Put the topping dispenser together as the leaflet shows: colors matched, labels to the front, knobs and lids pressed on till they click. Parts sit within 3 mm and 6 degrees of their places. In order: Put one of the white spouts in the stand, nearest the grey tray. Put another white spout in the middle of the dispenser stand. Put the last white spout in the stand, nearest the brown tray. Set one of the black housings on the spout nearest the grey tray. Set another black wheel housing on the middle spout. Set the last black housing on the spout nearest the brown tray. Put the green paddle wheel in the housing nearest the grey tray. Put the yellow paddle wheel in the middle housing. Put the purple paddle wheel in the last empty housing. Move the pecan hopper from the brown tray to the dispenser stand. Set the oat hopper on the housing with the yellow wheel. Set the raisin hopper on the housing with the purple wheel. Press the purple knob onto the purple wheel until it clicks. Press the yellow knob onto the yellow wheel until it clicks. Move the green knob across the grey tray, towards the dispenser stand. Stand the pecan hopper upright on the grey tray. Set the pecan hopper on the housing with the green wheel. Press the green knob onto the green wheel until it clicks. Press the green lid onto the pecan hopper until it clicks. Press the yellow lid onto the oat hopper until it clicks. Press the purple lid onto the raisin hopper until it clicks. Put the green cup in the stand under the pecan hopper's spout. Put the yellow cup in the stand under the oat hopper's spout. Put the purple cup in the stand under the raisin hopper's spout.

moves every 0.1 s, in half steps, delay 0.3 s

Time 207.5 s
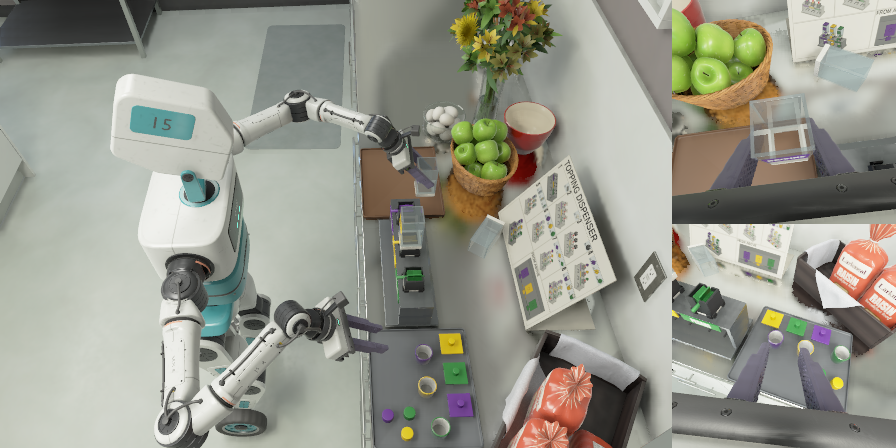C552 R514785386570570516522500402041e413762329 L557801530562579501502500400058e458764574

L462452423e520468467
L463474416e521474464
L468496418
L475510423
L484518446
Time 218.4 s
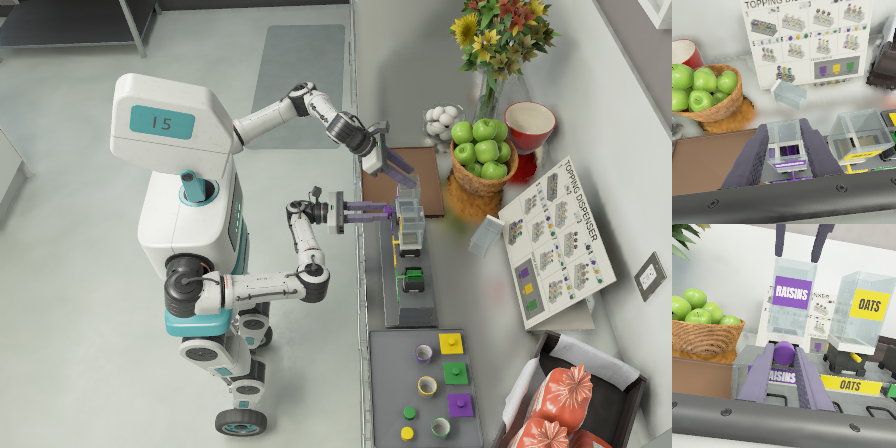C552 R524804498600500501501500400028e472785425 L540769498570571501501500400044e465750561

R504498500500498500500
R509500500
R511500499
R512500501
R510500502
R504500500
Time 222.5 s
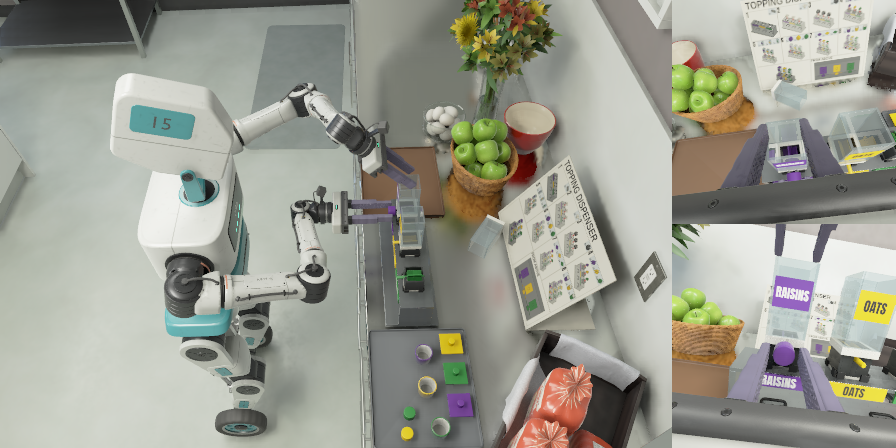C552 R526804497600501501501499400040e472785425 L540768497571571501501500400044e465750560

R481516440499500527500 L501498398
R488516426500502529500e513492428 L502510400
R492518416500502529500e510490416 L501516427
R496516407499500527500e503492402 L500514458
R499518399499500527500e493494391 L501508482
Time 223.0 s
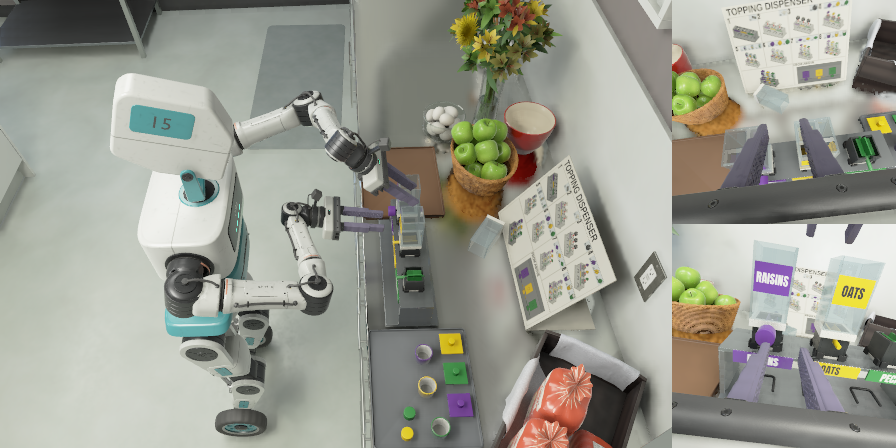C552 R520807485598522501502500400040e474784413 L540767475570571502503500400044e471745541

R499518394499502527500e486490385
R500520392500502529500e475486386
R502518391500502529500e466484384
R504518390500500529500e453480385 L500500500
R506518389499500527500e444476394
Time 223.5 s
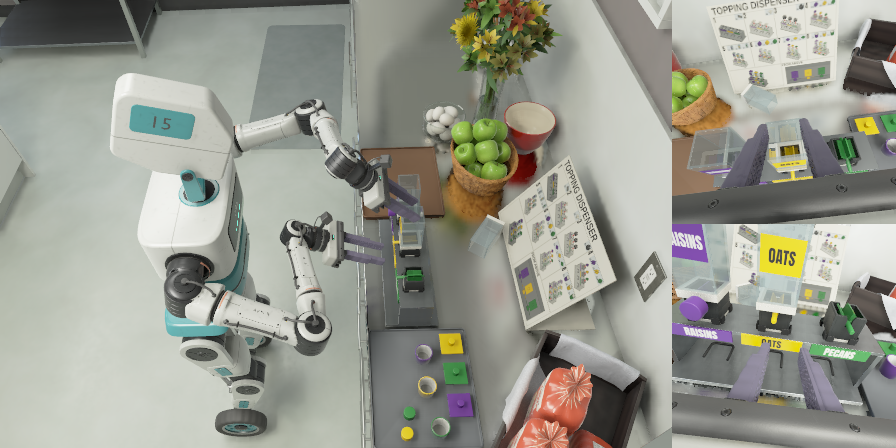C552 R519812458589546501502500400040e471782382 L540769469571571502502500400044e471745536

R506516389499502527500e438470401
R507516391498502529500
R508516390498500529500
R510516389500500529500
R511514391499500527500
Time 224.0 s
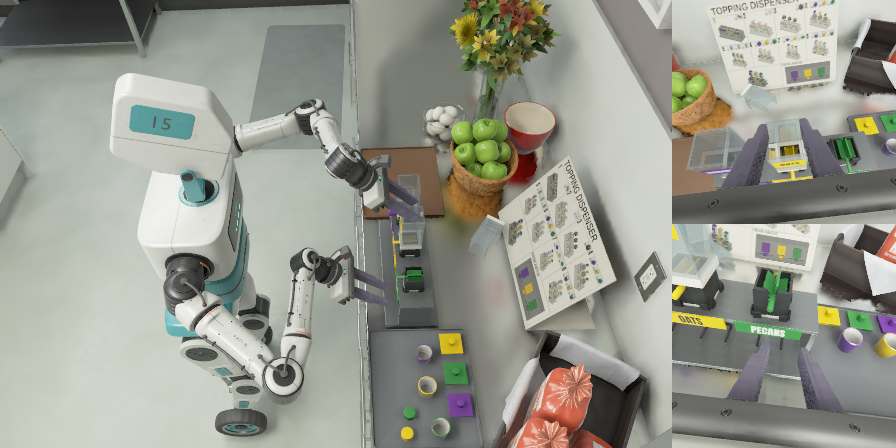C552 R521816427573568501502500400040e456775353 L540769469571571502502500400044e471745536

R512512393499500527500
R514512392500500529500
R513512390500502529500
R514512392497500528500e484486490
R514512392497500528500e496488497
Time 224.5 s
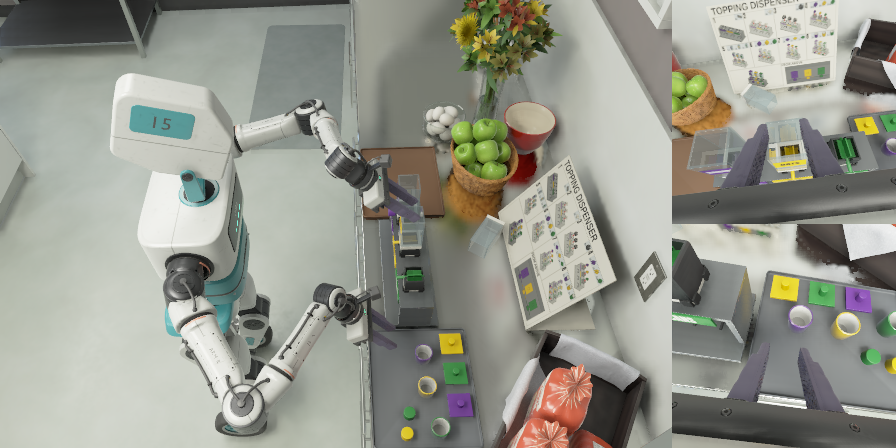C552 R524820397552585501502500400040e440770339 L540769469571571502502500400044e471745536

R515510394497500528500e511490506
R514510398500500529500e521494512
R513510406499500527500e533496520
R513508410497500528500e544492528
R509508421497500528500
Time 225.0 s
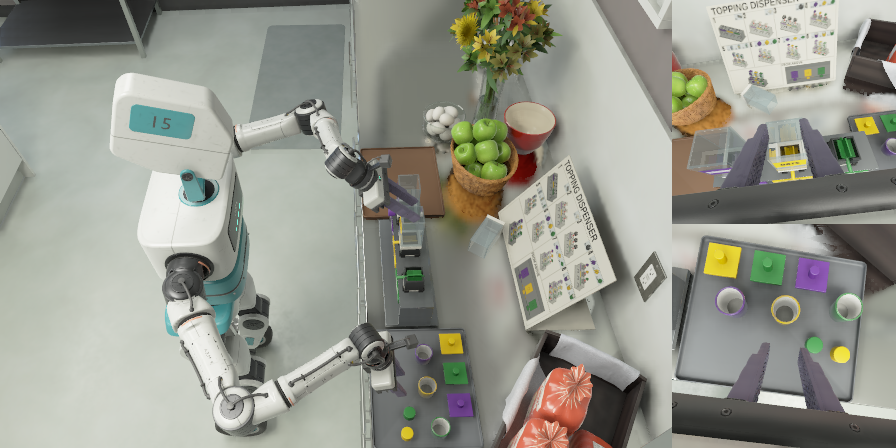C552 R528823368528596501502501400040e440767339 L540769469571571502502500400044e471745536

R507504435497502526500
R504504456497502521500
R502504475498500514500
hold
R500502496
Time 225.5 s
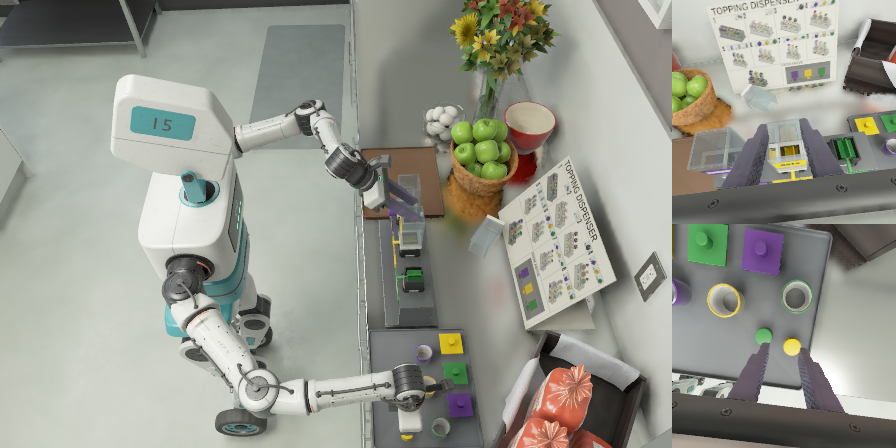C552 R530825349503600502501501400040e453765350 L540769469571571502502500400044e471746536

hold
hold
R500510500498500501500
R499522498
R499540498498500501500
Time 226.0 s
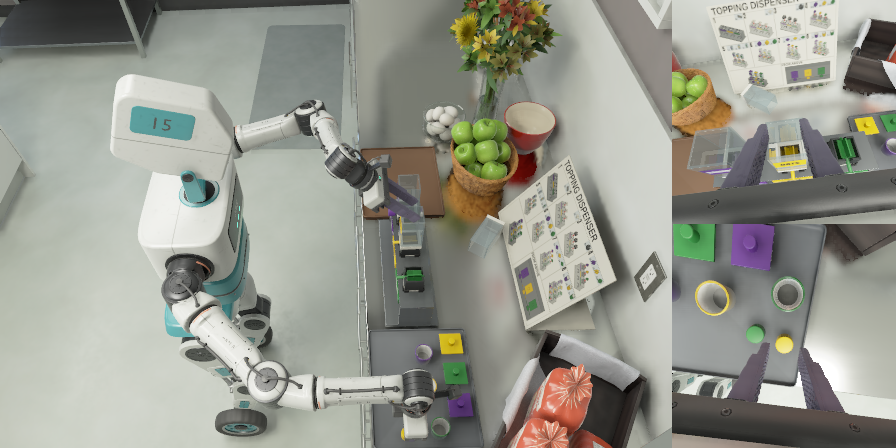C552 R530825347501600501502501400040e455765351 L540769469571571502502500400044e471746536

R499550498
R500544500
R500530500
R500514500
hold
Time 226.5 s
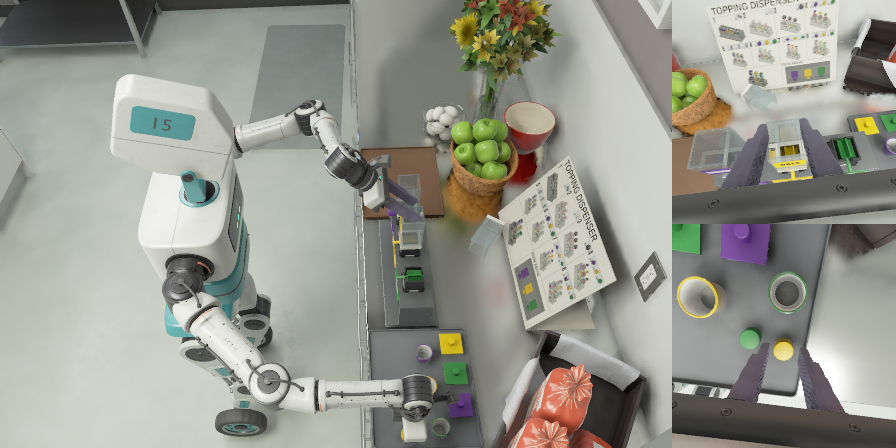C552 R530835347500600500502500400040e455769351 L540769469571571502502500400044e471746536

hold
R500500500500502500460
hold
hold
hold
hold
